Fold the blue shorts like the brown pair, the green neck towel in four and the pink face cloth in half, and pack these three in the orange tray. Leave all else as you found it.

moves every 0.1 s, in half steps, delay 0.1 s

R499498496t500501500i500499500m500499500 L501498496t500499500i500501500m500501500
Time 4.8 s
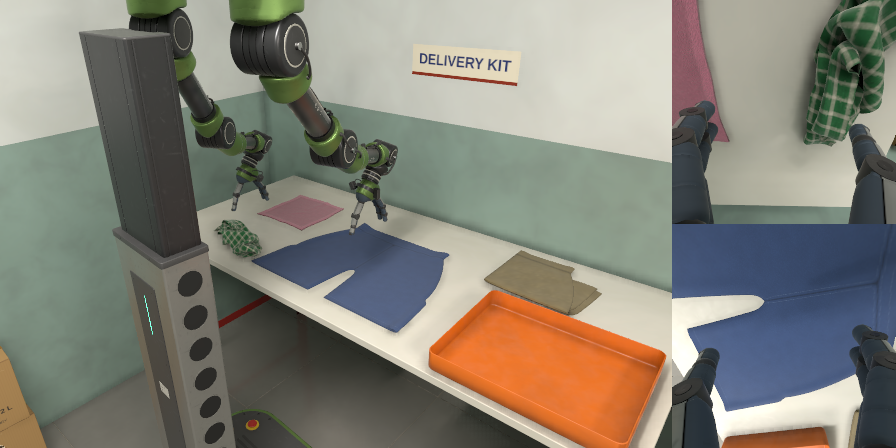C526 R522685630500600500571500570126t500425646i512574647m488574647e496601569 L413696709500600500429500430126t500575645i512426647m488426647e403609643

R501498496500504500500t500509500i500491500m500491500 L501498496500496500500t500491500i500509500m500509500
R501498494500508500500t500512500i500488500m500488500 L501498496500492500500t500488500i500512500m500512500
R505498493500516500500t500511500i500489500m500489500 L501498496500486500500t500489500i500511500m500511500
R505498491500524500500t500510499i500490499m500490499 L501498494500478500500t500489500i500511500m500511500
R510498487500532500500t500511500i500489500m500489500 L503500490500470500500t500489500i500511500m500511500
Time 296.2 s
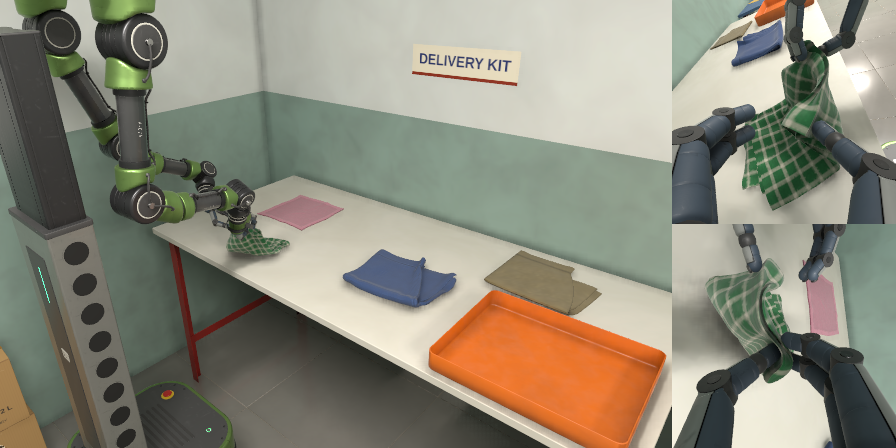C526 R421694648510557582543423548000t500489645i512506645m488504646e373625544 L405697671579543456439541432056t500537645i512464647m488464647e322621653

hold
R500496498 L500500498498500500500
R500494498498500502500 L501502496496500503500
R500490498496500503500 L501506494493500505500
R500488500496500503500 L501508492491500509500
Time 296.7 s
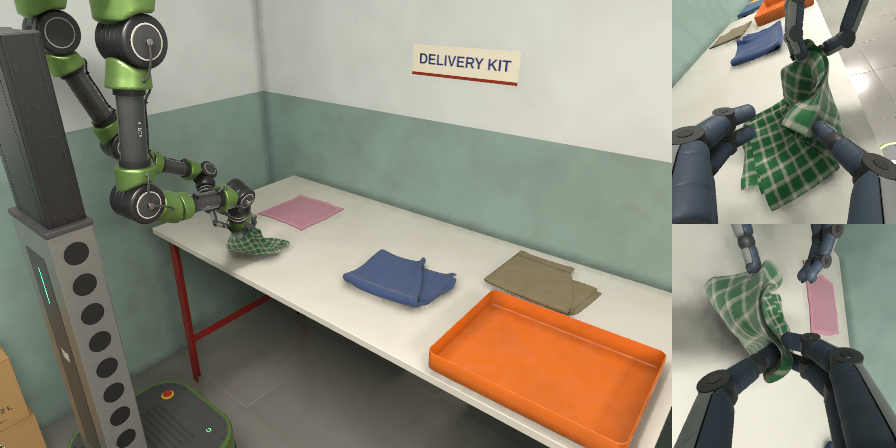C526 R421694647509557582543424548000t500489645i512506645m488504646e373625544 L405697670578543455439539431056t500537645i512464647m488464647e322621654

R502486500493500505500 L501512490489500511500
R502484498493500507500 L503512490486500512500
R502484498493500507500 L503512490486500512500
R500484498493500505500 L503510490489500511500
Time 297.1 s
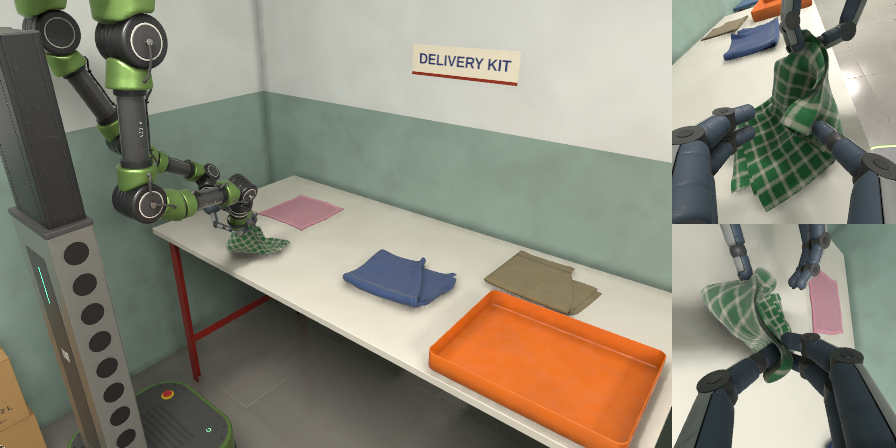C526 R422691647507561579546427551000t500489645i512505645m488504646e374625545 L406700669576545452437531429056t500537645i512464647m488464647e326619657

R500488500496500503500 L501508492491500509500
R500490500496500503500 L501504492493500507500
hold
hold
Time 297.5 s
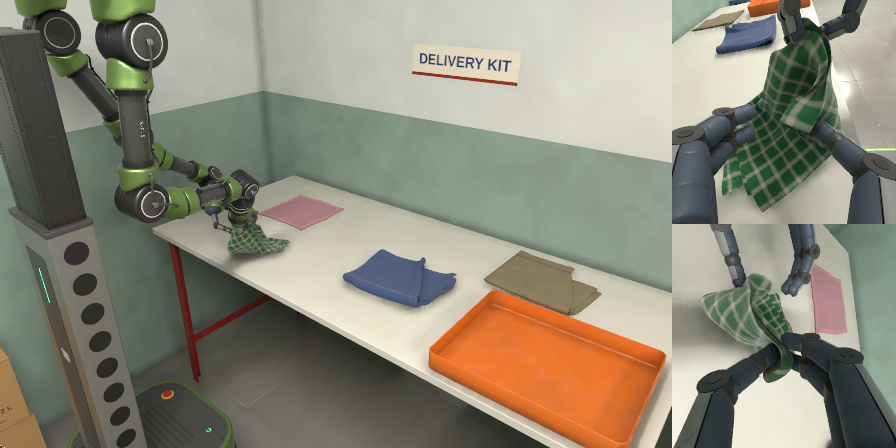C526 R422690648506563577547430554000t500489645i512505645m488504646e375625546 L407701668573546450435523427056t500537645i512464647m488464647e331616661

hold
R498498498
L498498498t500503500i500498500m500498500
L499498494
L498498488t500502500
L498498482500500498500
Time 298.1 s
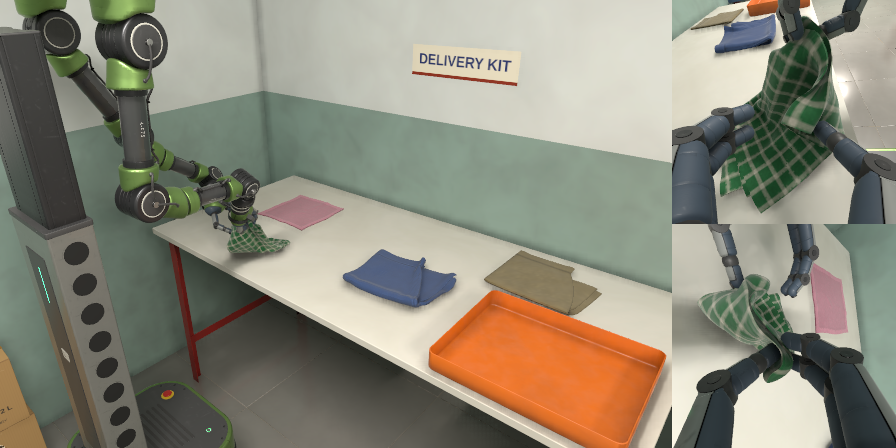C526 R422689648506563577548430554000t500489645i512505645m488504646e375625547 L407701667573546449435523427059t500539645i512463647m488463647e331615661

L497498477
L497500473502500498500
L498500471
L500500472502500498500
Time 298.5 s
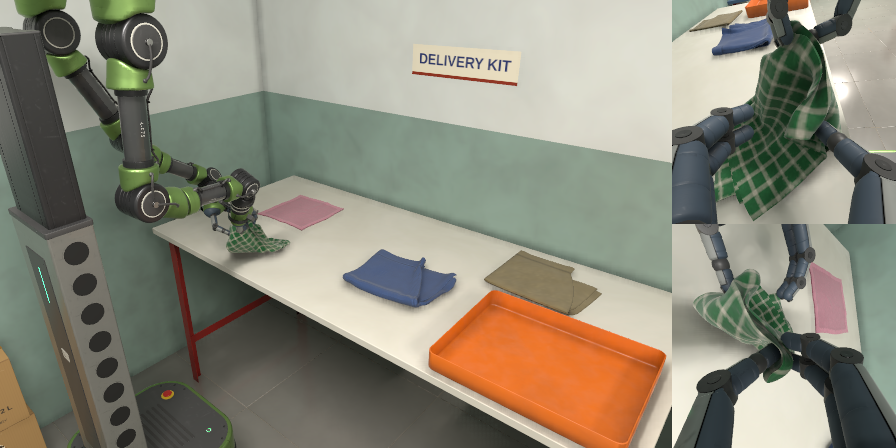C526 R422689648506563577548430554000t500489645i512505645m488504646e375625547 L406701664573546450435523427059t500539645i512462647m488462647e329618658

L499498478
L498498482
L498498488
hold
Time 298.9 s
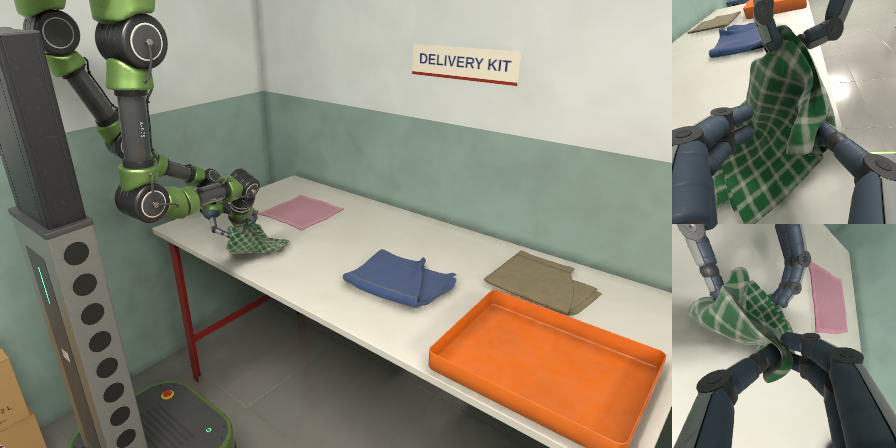C526 R422689647506563577548430554000t500489645i512505645m488504646e375625547 L406701660574546450436524428059t500539645i512462647m488462647e326619654

hold
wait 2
Lt500499500i500501500m500501500
L498498498t500495500i500505500m500505500
L497500496
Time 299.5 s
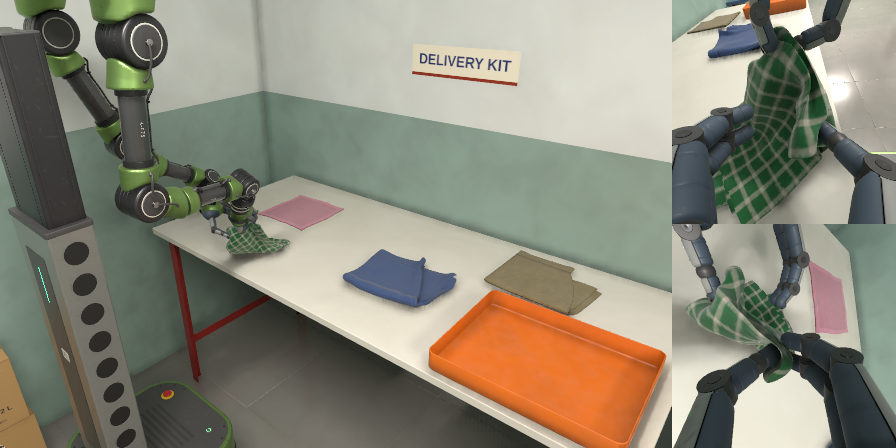C526 R422689648506563577548430554000t500489645i512505645m488504646e375625547 L406701660574546450436524428059t500539645i512462647m488462647e326620653

L495500495t500495500i500505500m500505500
L495500493t500495500i500505500m500505500
L495500495t500495500i500505500m500505500
L495500493t500495500i500505500m500505500
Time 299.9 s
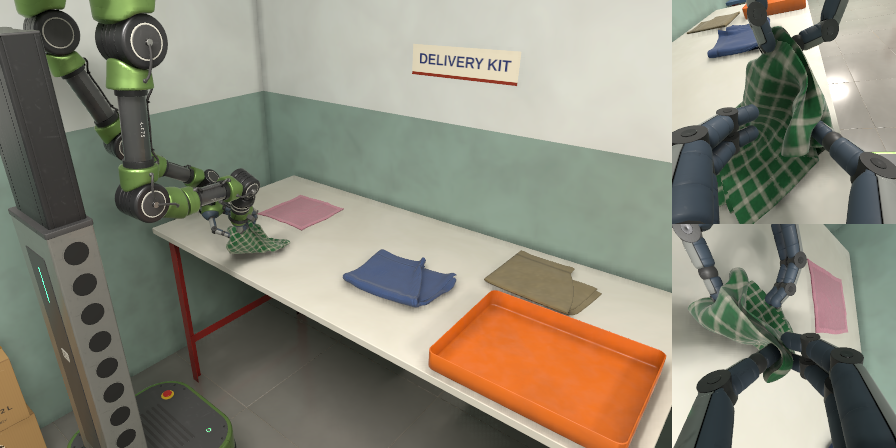C526 R422689648506563577548430554000t500489645i512505645m488504646e375625547 L406701659574546450436524428048t500533645i512468647m488468647e325620653

L495500493t500495500i500505500m500505500
L495500493t500495500i500505500m500505500
L495500495t500495500i500505500m500505500
L495500495t500495500i500505500m500505500
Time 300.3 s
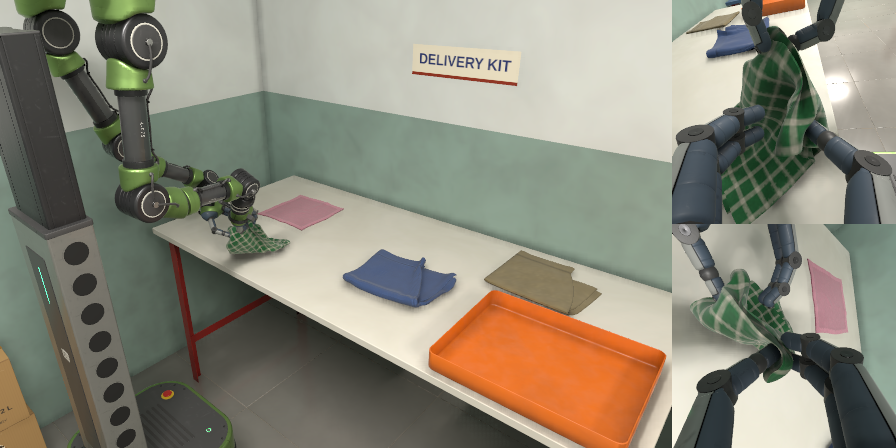C526 R422689648506563577548430554000t500489645i512505645m488504646e375625547 L405702658574546450436524427036t500527645i512474647m488474647e324621652

L495500495t500495500i500505500m500505500
L495500495t500495500i500505500m500505500
L495500495t500495500i500505500m500505500
L495500493t500495500i500505500m500505500
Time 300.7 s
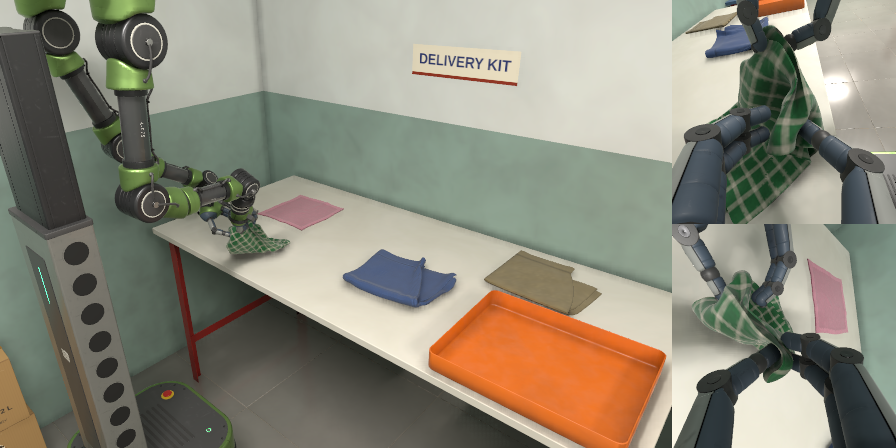C526 R422689648506563577548430554000t500489645i512505645m488504646e375625547 L405702658574546450436524428025t500521645i512479647m488479647e324621651

L495500493t500495500i500505500m500505500
L495500493t500495500i500505500m500505500
L495500495t500495500i500505500m500505500
L495500495t500495500i500505500m500505500
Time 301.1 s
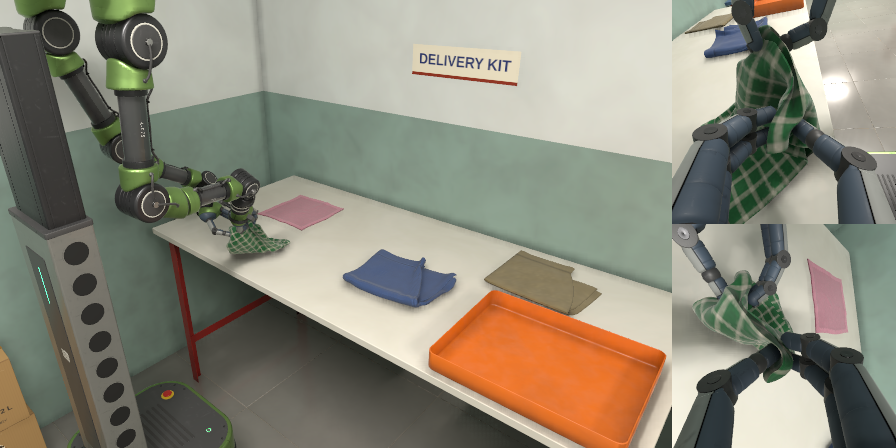C526 R422689648506563577548430554000t500489645i512505645m488504646e375625547 L404702657574546450436524428013t500515645i512485647m488485647e323621651

Lt500495500i500505500m500505500
Lt500495500i500505500m500505500
L498500498t500495500i500506500m500506500
Lt500495500i500506500m500506500
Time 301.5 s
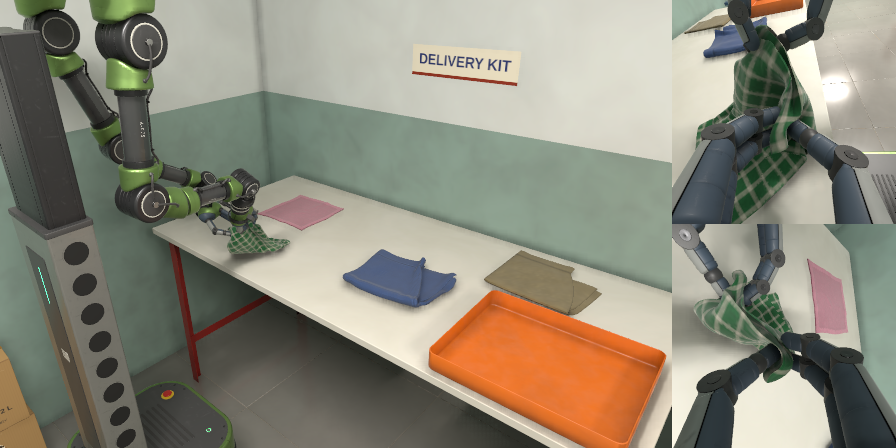C526 R422689648506563577548430554000t500489645i512505645m488504646e375625547 L404702656574546450436524428002t500510646i512491647m488490647e322621650

Lt500495500i500506500m500506500
Li500507499m500507499
Lt500492496i500507497m500507497
Lt500480490i500516492m500516492
Lt500472482i500523487m500523487
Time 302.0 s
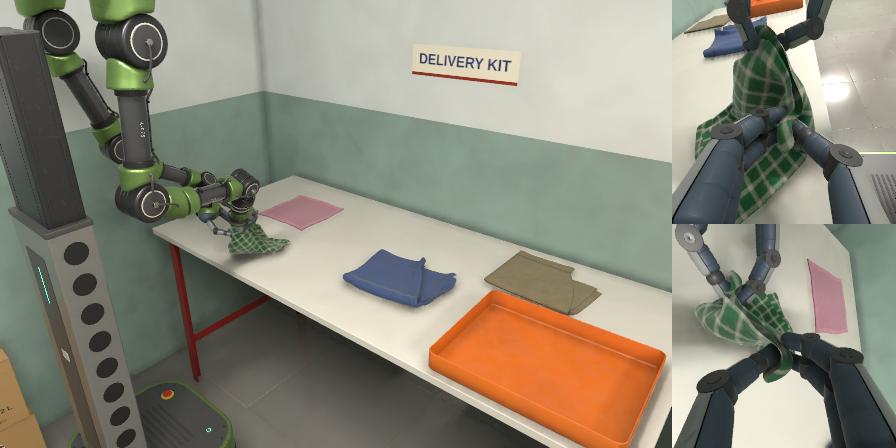C526 R422689648506563577548430554000t500489645i512505645m488504646e375625547 L404702656574546450436524427000t500508647i512494648m488494648e322621650

Lt500470481i500524486m500525486
Lt500471482i500524487
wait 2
R502498500 L499494504502500498500
R503496504 L503488508507500495500
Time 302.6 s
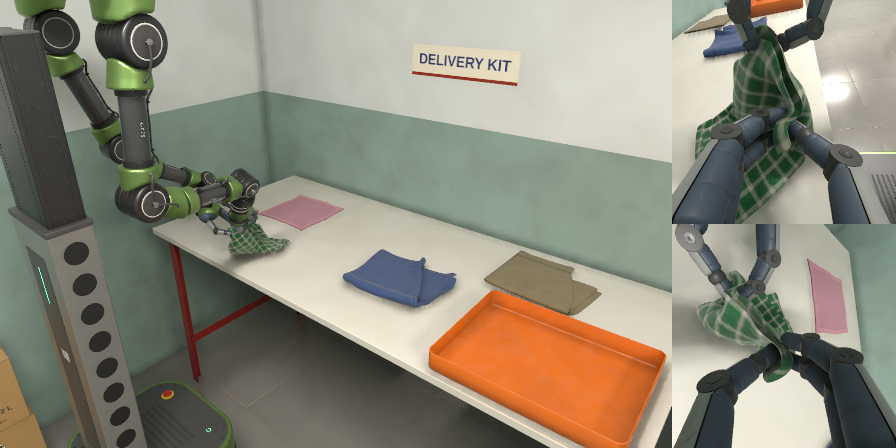C526 R422689648506563577548430554000t500489645i512505645m488504646e375625547 L404702656574546450436524428000t500507646i512495647m488494648e322621650

R509494507 L506480517509500491500
R511492511 L509476523514500488500
R516488514 L514468532516500484500m500524487
R518486518 L517464537520500482500
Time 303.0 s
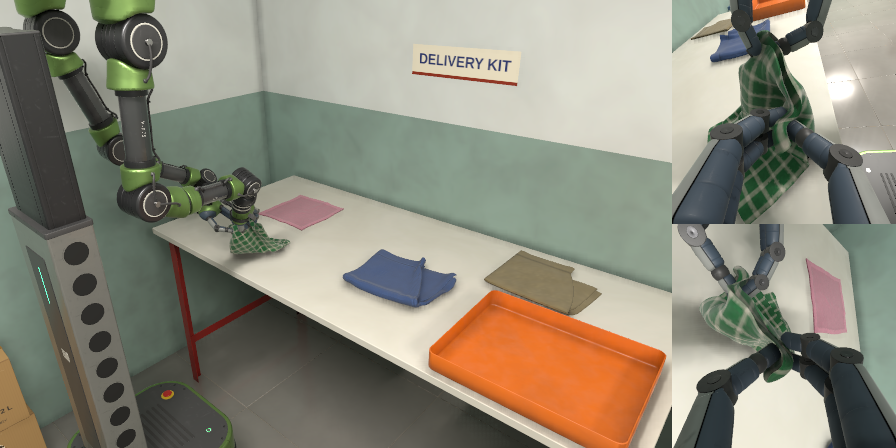C526 R423689649506563577548430554000t500489645i512505645m488504646e376626548 L405700659575545452437530429000t500506646i512495647m488494648e321622649

R522482521 L519460539523500481500
R522482521 L519458539523500481500
R522480521 L519458539523500479500
R523478523 L519458539523500479500
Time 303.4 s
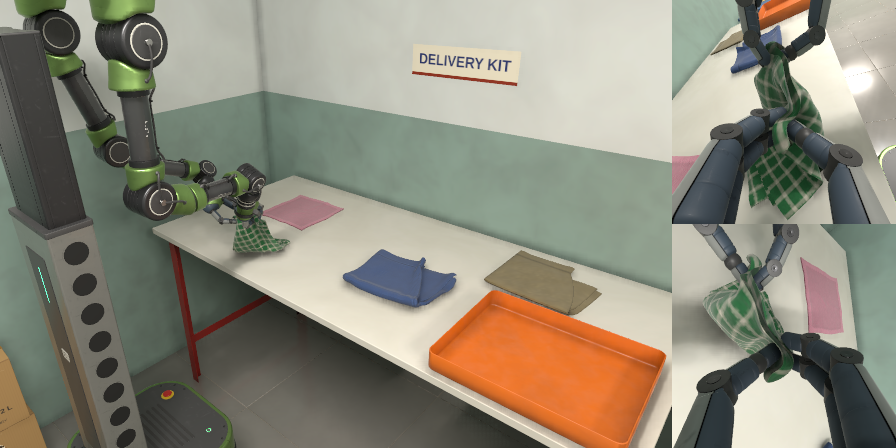C526 R427686652506563577548430554000t500489645i512505645m488504646e379626551 L408694666580542457440545434000t500506646i512495647m488495648e318623648

R523478523 L521458537523500479500
R525476525 L523458537523500479500
R525476525 L524458535521500480500
R525474525 L526458534518500482500
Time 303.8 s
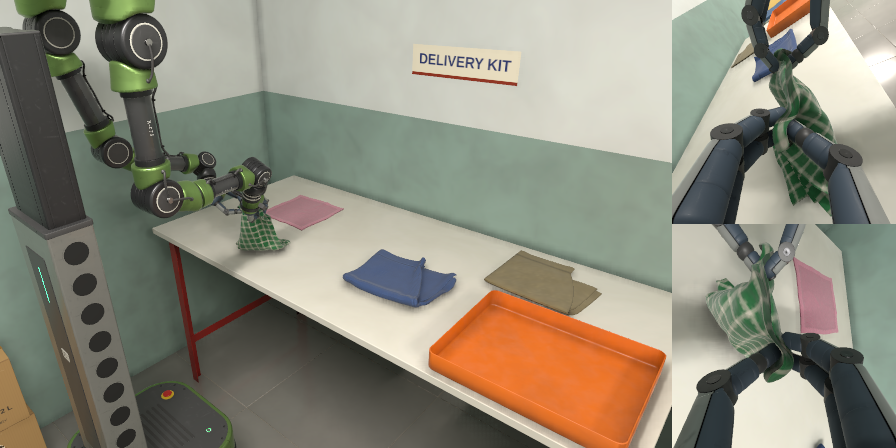C526 R431683656506563577548430554000t500489645i512505645m488504646e382626556 L412687672585538462447561441000t500506646i512495647m488495648e317623647

R525472525 L526456534
R527470526 L526456534
R527468528498500502500 L528454534
R527468528 L528454534
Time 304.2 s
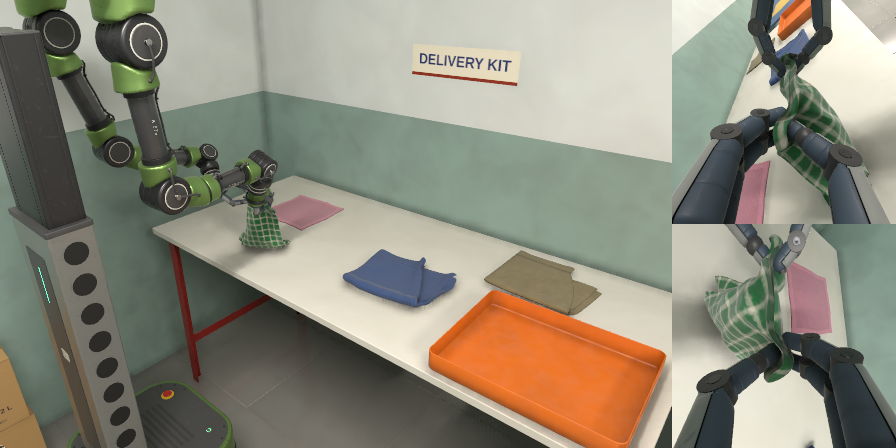C526 R435678661506563577548430554000t500489645i512505645m488504646e386626561 L417679678587534465452569446000t500506646i512495647m488495648e318623648

R529464528 L528454534
R529462528 L526456534
R528460530 L526454532498500500500
R528460530 L528454532
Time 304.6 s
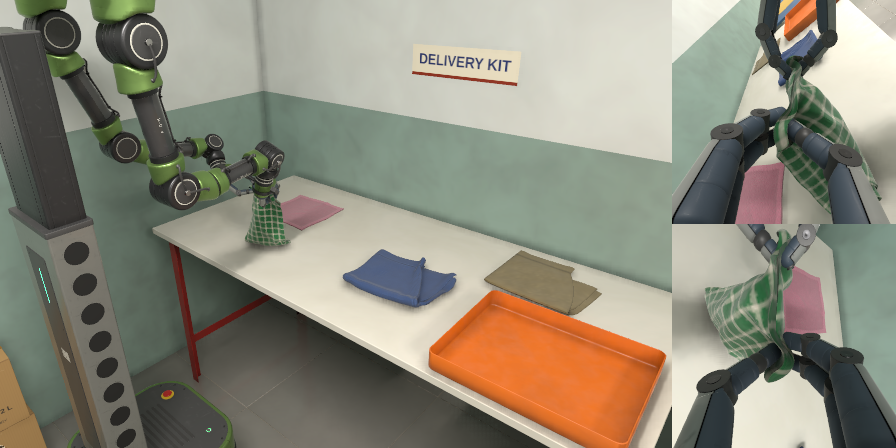C526 R440673666505564576548431554000t500489645i512506645m488504646e391625566 L422672684587534465452569446000t500506646i512495647m488495648e323621653

R528458530500500502500 L528454532498500502500
R530456530 L528454532
R530454530498500502500 L526456532
R530454532 L524458529
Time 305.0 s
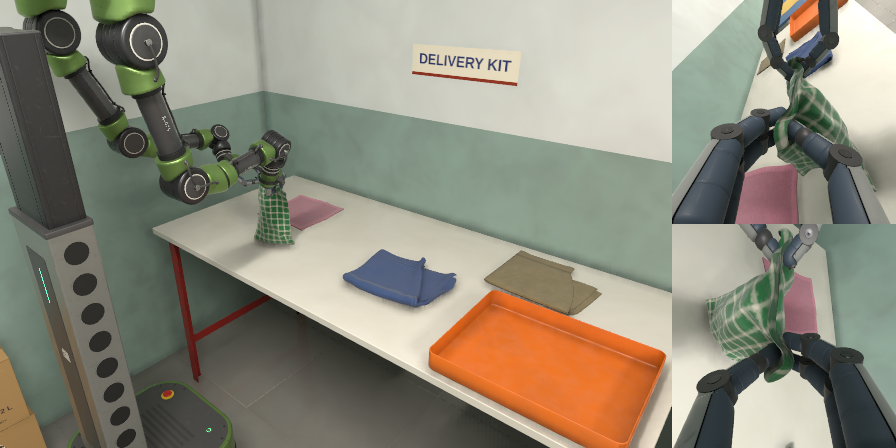C526 R445666672505564576549432555000t500489645i512506645m488504646e396624572 L427665690587534465451568445000t500506646i512495647m488495648e327618658

R526454530 L524458529
R526454530 L525458527498500502500
R523456527 L521462525
R521462523 L520466521
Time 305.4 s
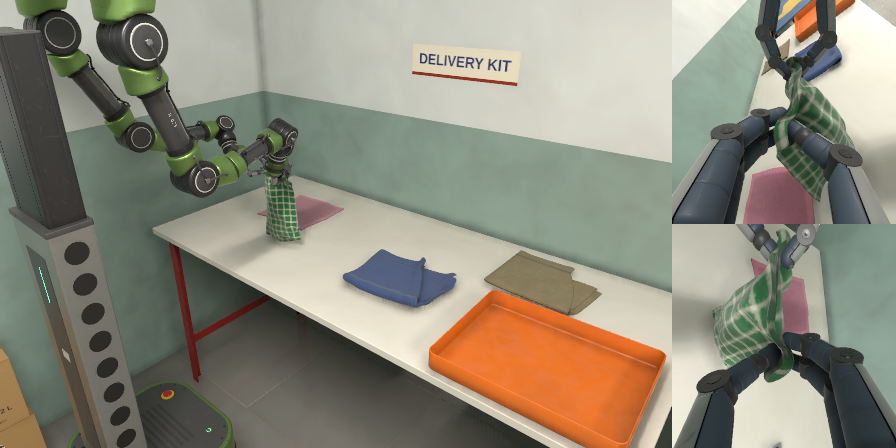C526 R450659678505565576549433555000t500489645i512505645m488504646e401622579 L432658695587535465451568445000t500506646i512495647m488495648e332615662

R516472518 L514476516
R513478512 L511480511
R507486507 L503488504
hold
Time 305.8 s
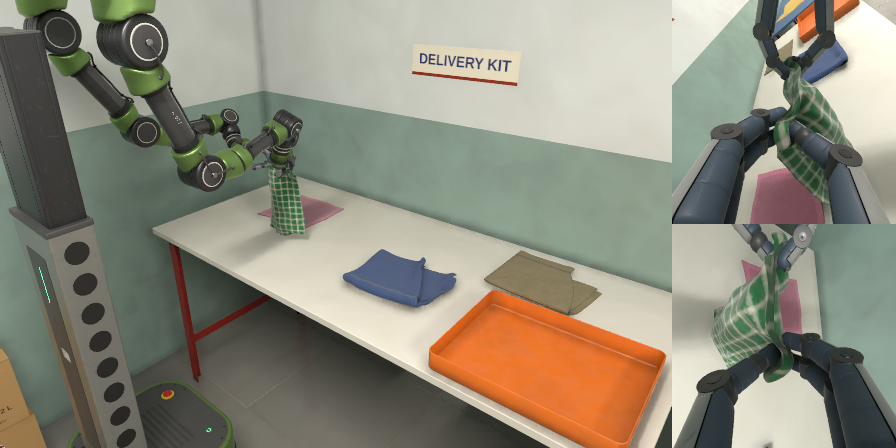C526 R454653681505565576549433555000t500489645i512505645m488504646e405620583 L435653699587535465451567445000t500506646i512495647m488495648e335612666

hold
hold
hold
R498498498
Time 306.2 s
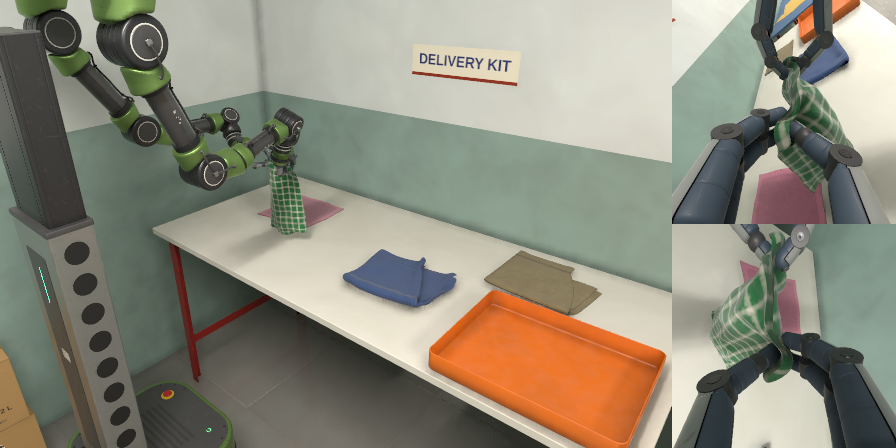C526 R454653682505565576549432555000t500489645i512505645m488504646e405619584 L435653699587535465451567445000t500506646i512495647m488495648e335612666

hold
hold
hold
hold
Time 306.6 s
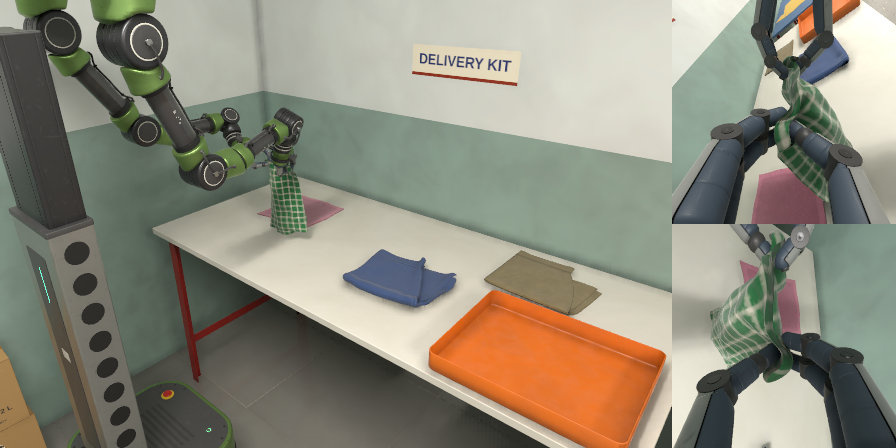C526 R454653682505565576549432555000t500489645i512505645m488504646e405619584 L435653699587535465451567445000t500506646i512495647m488495648e335612666

hold
hold
hold
hold
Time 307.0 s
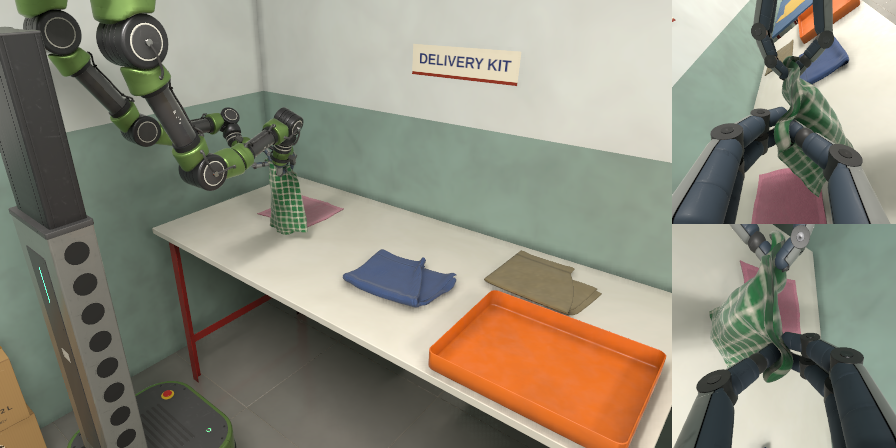C526 R454653682505565576549432555000t500489645i512505645m488504646e405619584 L435653699587535465451567445000t500506646i512495647m488495648e335612666

hold
hold
hold
hold
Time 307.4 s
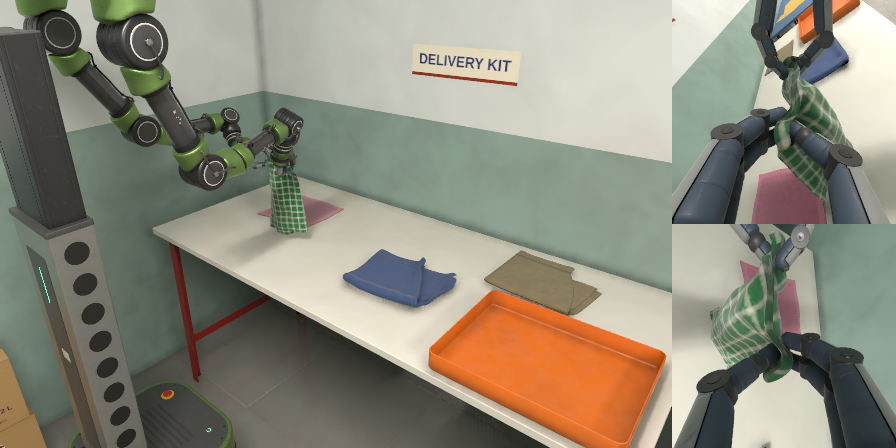C526 R454653682505565576549432555000t500489645i512505645m488504646e405619584 L435653699587535465451567445000t500506646i512495647m488495648e335612666

hold
L496498498502498502500
L496498498503494504500
L496498498507492507500
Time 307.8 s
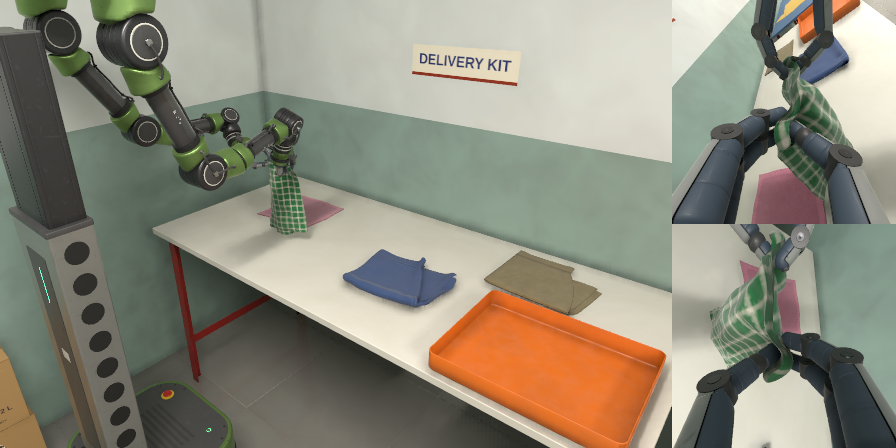C526 R454653682505565576549432555000t500489645i512505645m488504646e405619584 L435653699587535465451567445000t500506646i512495647m488495648e335612666

L496496498509488509500
L496496498511486511500
L496496498512482514500
L498496498514480514500
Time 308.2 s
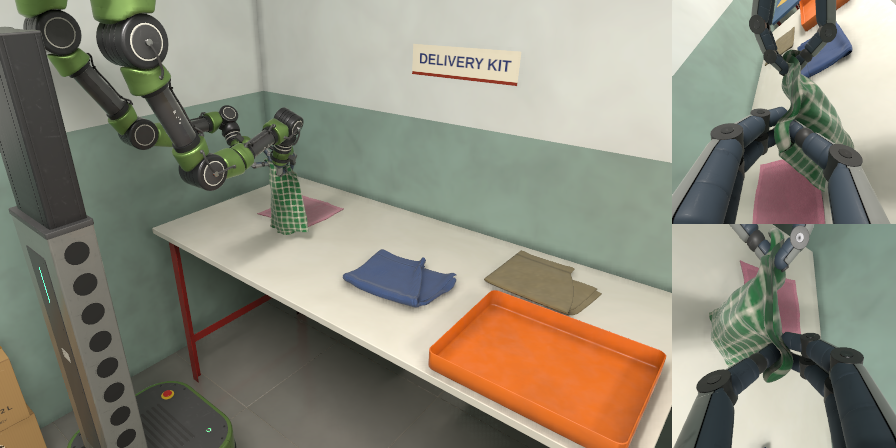C526 R454653682505565576549432555000t500489645i512505645m488504646e405619584 L435653699587541472450567445000t500506646i512495647m488495648e334614663

L496498498516480516500
L496496498516480516500
L497496496516480516500
L498496498514482514500
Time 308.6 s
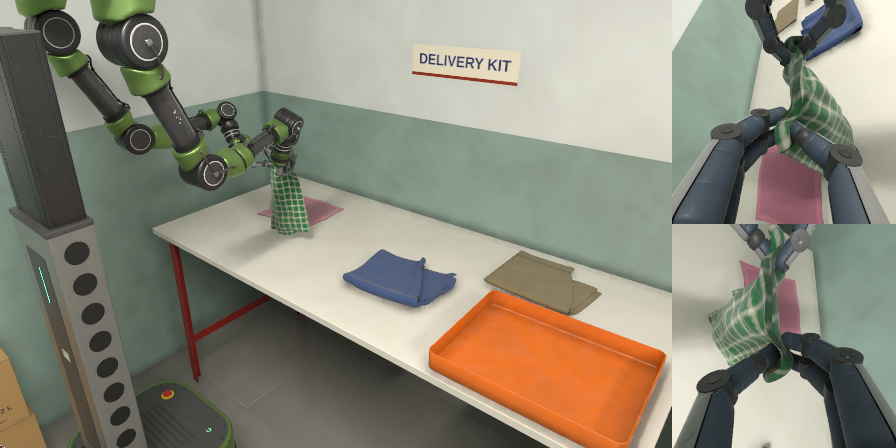C526 R454653682505565576549432555000t500489645i512505645m488504646e405619584 L435653699585551486450567445000t500506646i512495647m488495648e332616658

L498498498512484514500
L498498498509488511500
L498498498507490507500
hold
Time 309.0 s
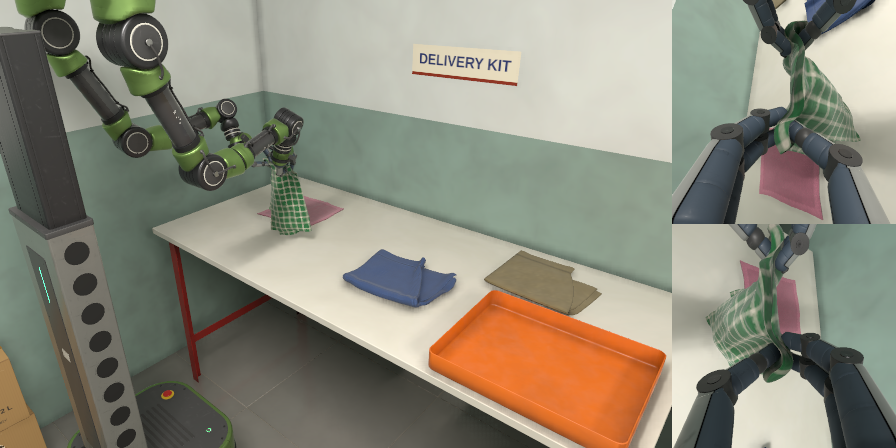C526 R454653682505565576549432555000t500489645i512505645m488504646e405619584 L435653699581559498450567445000t500506646i512495647m488495648e331617655

L496498499
hold
hold
hold
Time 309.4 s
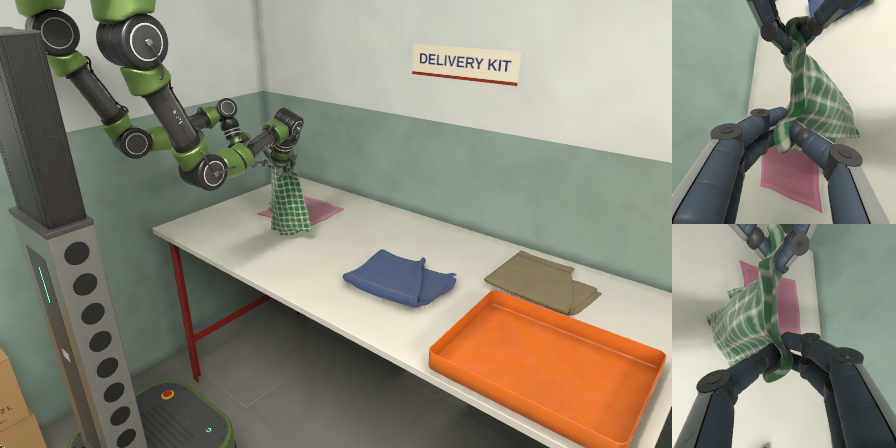C526 R454653682505565576549432555000t500489645i512505645m488504646e405619584 L435652699580560502451567445000t500506646i512495647m488495648e331618654

hold
hold
hold
hold
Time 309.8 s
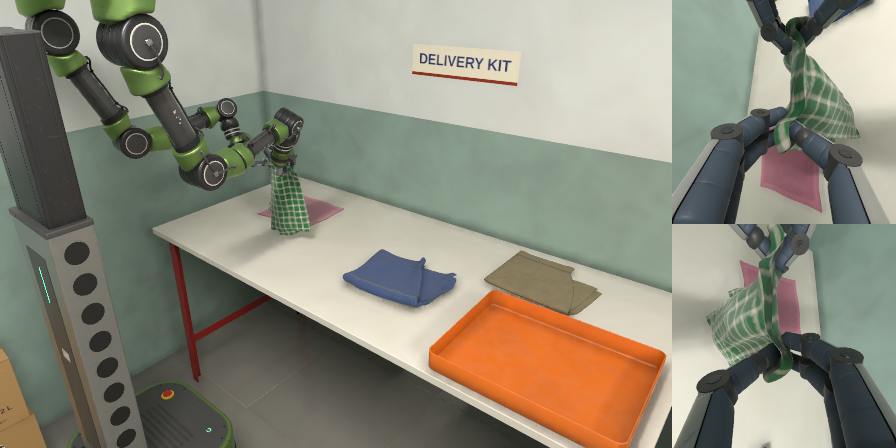C526 R454653682505565576549432555000t500489645i512505645m488504646e405619584 L435652699580560501451567445000t500506646i512495647m488495648e331618654

hold
hold
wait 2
R491498489 L491498491
R482498480 L482498480502498500500
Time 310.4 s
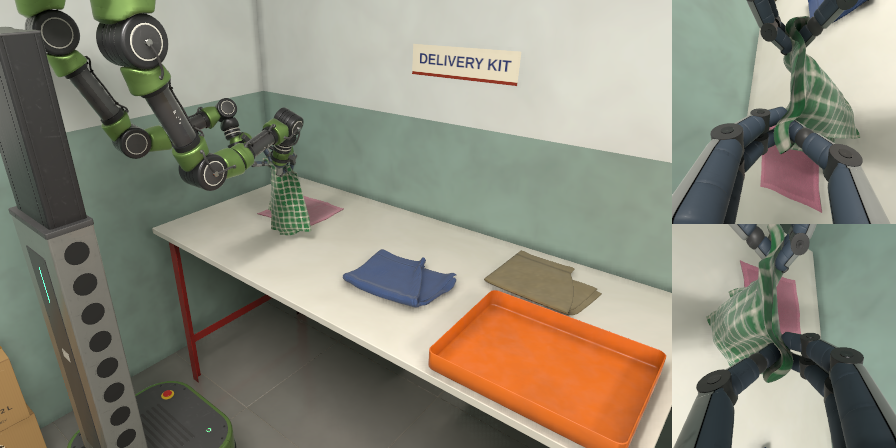C526 R454653682505565576549432555000t500489645i512505645m488504646e405619584 L435652699580560501451567445000t500506646i512495647m488495648e331618654

R470498464502500498500 L468498466506496501500
R459498454504500497500 L457498454508496499500
R447498441507500495500 L447498441510494499500
R440498432507500495500 L440498432510494497500
